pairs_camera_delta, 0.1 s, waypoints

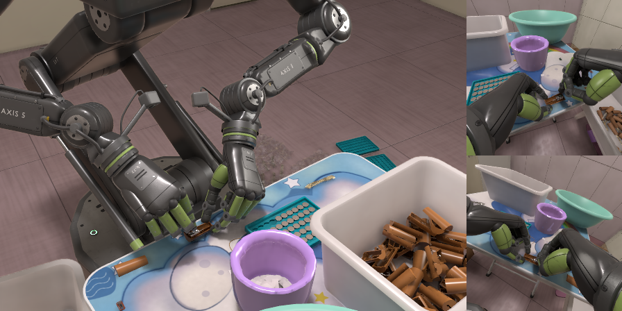R -74 109 848, 39 70 60, 62 29 -73, 0, tips 31 54 85, 17 53 126, 6 45 84, -10 41 80, -25 41 78. L -36 112 884, -51 84 21, -54 -49 68, 5, tips 16 -32 124, 16 -61 125, 6 -44 66, -10 -41 59, -22 -40 53. Camera 624, 0 -81 -59

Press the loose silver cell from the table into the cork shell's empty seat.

R: position x=-1 y=+0 z=+0 rotation rx=+0.6 ry=-0.1 rz=+0.2 thumb thumb_x=-8 thumb_y=-10 thumb_z=-2 index index_x=+0 index_y=-4 index_z=-1 middle middle_x=+0 middle_y=-1 middle_z=-6 ring ring_x=+0 ring_y=-2 ring_z=-9 little little_x=+3 little_y=-3 little_z=-16 | L: position x=+0 y=+1 z=+1 rotation rx=+0.0 ry=-0.5 rz=-0.8 grip=-5 thumb thumb_x=-1 thumb_y=-5 thumb_z=-1 index index_x=+1 index_y=+5 index_z=-1 middle middle_x=+0 middle_y=+0 middle_z=+1 ring ring_x=+0 ring_y=+1 ring_z=+2 little little_x=+0 little_y=+0 little_z=+0
